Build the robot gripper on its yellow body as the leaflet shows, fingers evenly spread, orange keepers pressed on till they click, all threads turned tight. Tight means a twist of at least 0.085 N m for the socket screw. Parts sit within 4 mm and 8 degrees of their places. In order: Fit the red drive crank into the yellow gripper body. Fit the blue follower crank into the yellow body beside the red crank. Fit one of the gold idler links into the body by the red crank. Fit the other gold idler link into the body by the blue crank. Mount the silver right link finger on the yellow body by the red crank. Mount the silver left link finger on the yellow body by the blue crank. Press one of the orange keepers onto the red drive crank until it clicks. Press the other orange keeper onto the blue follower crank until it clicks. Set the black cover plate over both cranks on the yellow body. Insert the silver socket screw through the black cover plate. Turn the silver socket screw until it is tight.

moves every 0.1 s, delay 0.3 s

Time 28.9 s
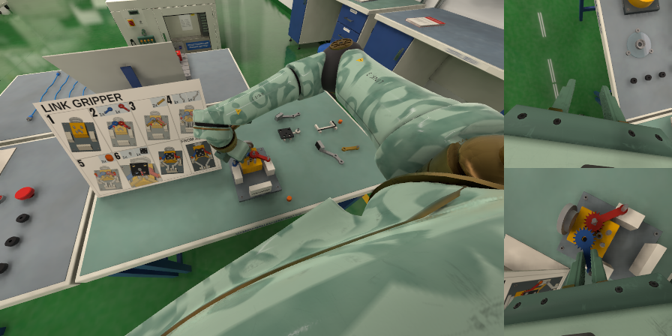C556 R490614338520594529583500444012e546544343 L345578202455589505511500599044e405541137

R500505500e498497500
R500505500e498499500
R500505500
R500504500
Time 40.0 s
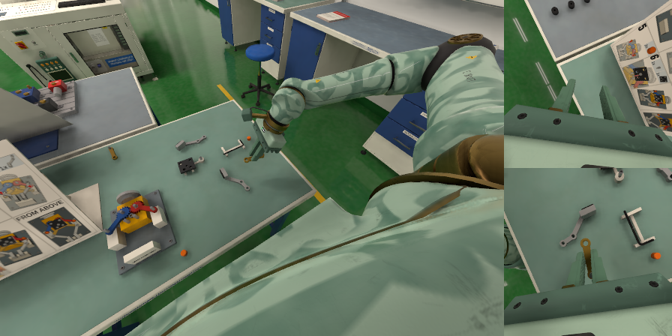C556 R500609336458590490470496595012e591538333 L345578202455589505511500599044e405541137

R451496470509510502500
R456499462505510504500
R463500455498509505500
R467500451491508505500e454512496
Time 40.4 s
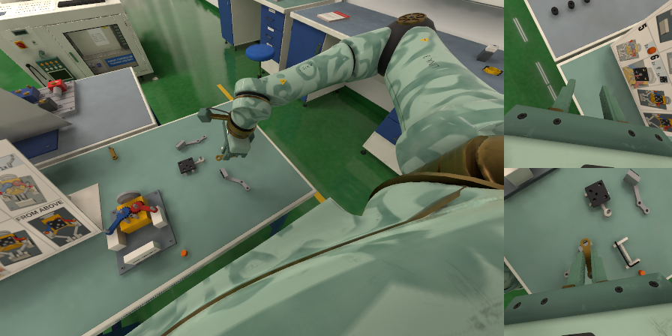C556 R477602331461592511483481597012e566534342 L345578202455589505511500599044e405541137

R463499456488508504500e456513493
R457500464488507503500e457515490
R452501468489506503500e455516486
R451503469492506502500
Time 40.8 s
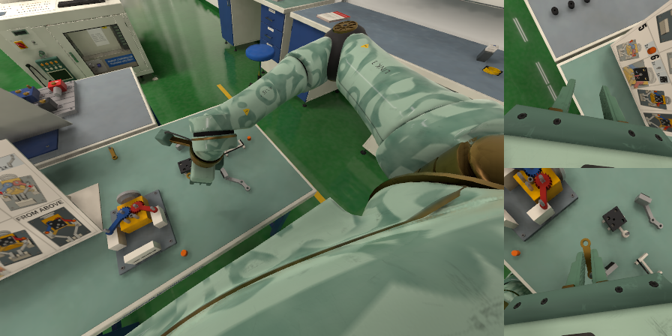C556 R460602312458589515499482598012e541538342 L345578202455589505511500599044e405541137

R452507470495506502500
R455512472498506502500
R468517480499504501500
R483518489500503501500
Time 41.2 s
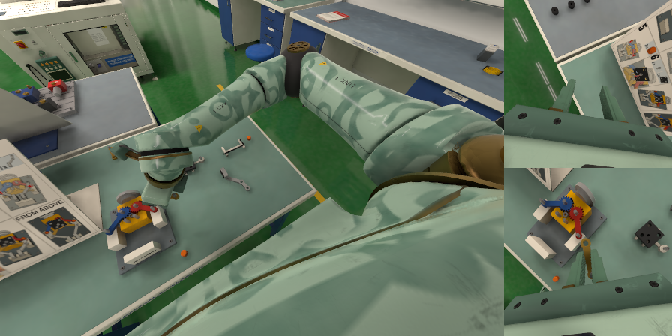C556 R439603297456590506509498600012e521544336 L345578202455589505511500599044e405541137

R494512497
hold
hold
hold
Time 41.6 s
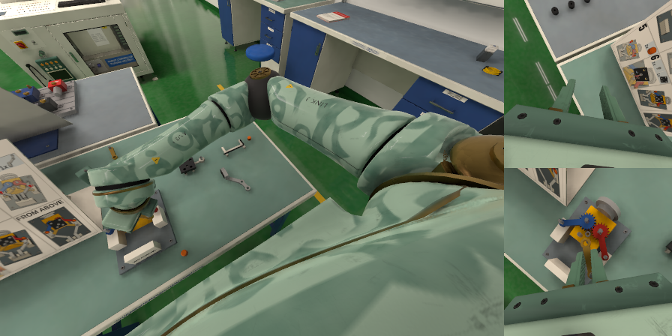C556 R425609288456589507516500599012e506550327 L345578202455589505511500599044e405541138

hold
hold
hold
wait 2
R499502502
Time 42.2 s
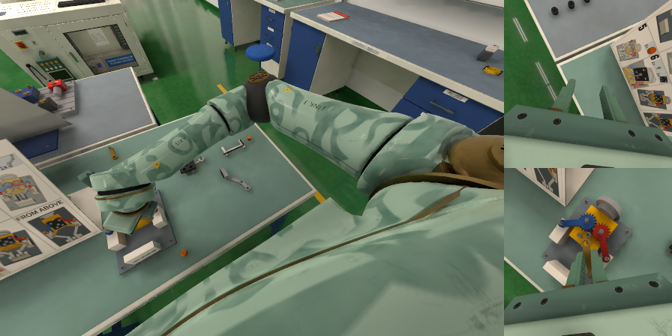C556 R424610288455589508517500599012e506551326 L345578202455589505511500599044e405541137

R498505504499501500500
R499505503
R500503501
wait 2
R500500500
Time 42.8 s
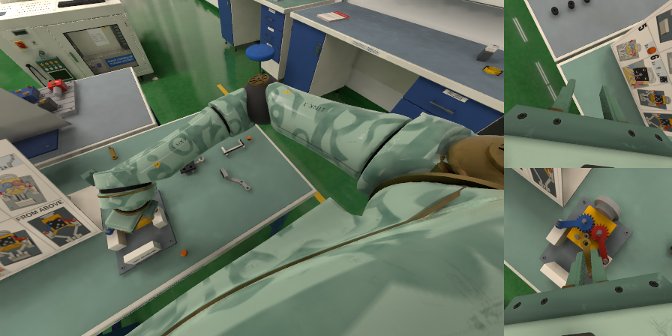C556 R424612290455589507517501598012e506552326 L345578202455589505511500599044e405541137

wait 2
R501501499
R501502499
R500503499
R500503500
